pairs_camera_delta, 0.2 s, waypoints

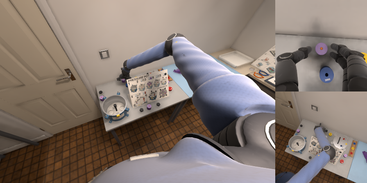R -170 -152 1219, -22 15 96, 92 -30 26, 58, tips 0 -41 177, 15 39 178, -15 40 178. Base. Head -19 50. Camera 906, 0 -63 -77

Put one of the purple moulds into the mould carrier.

position x=-2 y=+7 z=+18 rotation rx=+0.2 ry=-0.1 rz=+0.1 grip=-1 thumb thumb_x=+0 thumb_y=+0 thumb_z=+0 index index_x=+0 index_y=+0 index_z=+0 middle middle_x=+0 middle_y=+0 middle_z=+0 | base forward=+0 left=+0 turn_left=+0.0 | head pan=+0.1 tilt=+0.0
